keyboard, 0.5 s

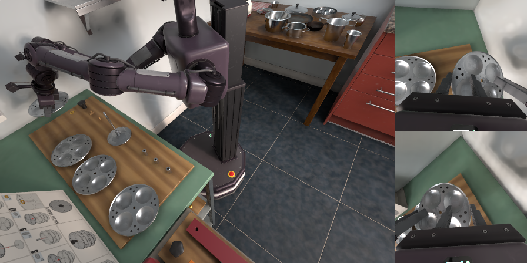R -757 498 696, -31 83 -46, -44 31 84, 43. L -695 497 577, -55 83 1, -44 -30 85, 43. Base. Camera 1460, -7 77 63, 100 9 0

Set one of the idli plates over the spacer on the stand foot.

R> x1 L> x1 B -2 -2 3.2
